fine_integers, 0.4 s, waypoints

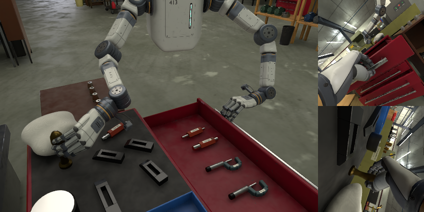R 582 -476 179, -4 -92 -39, 100 -4 -1, 25, tips 15 25 125, 21 63 126, 4 67 126, -12 71 122, -28 67 109. L 368 147 43, 19 -65 -74, -18 72 -67, 9, tips 16 -42 123, 22 -66 126, 4 -66 126, -12 -67 121, -27 -60 109. Camera 1109 -291 626, -83 15 -54, 19 98 -2
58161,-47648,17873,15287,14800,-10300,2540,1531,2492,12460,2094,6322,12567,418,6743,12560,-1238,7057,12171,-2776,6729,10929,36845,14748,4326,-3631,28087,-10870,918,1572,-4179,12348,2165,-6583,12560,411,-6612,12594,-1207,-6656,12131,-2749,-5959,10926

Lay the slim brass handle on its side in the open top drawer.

58220,-47675,21151,15287,14788,-10302,555,2011,7039,10229,1941,3935,11534,502,5215,12015,-1240,6278,12006,-2675,6010,10840,36847,14934,4324,-3731,28092,-10868,0,2075,-7784,10147,2013,-3911,11407,490,-4947,11924,-1161,-5989,11924,-2757,-5951,10927
